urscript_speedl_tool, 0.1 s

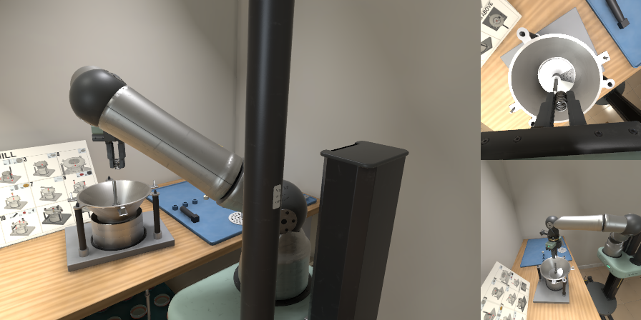R -358 301 922, 1 100 0, 100 -1 6, 17. Base. Camera 567, 1 29 96, 100 -2 0

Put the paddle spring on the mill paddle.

speedl(in_tool([-0.021, -0.020, 0.075, 0.04, -0.01, 0.05]), a=5)
rq_move(254)
set_base([0.000, 0.000, 0.00])
